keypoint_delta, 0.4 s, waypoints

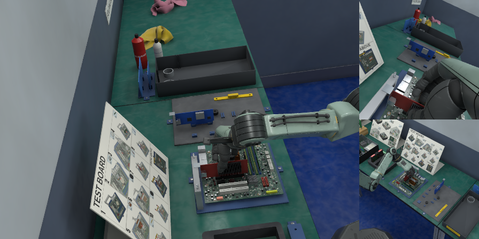R 7 905 956, -24 97 1, -4 -2 100, 26, tips 20 34 149, 31 78 150, 8 79 150, -13 48 79. Base. Camera 991, -8 61 79, 99 12 0

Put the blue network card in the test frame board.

R490452553498499495497499504t500500500i500500500r500500500 B500500500
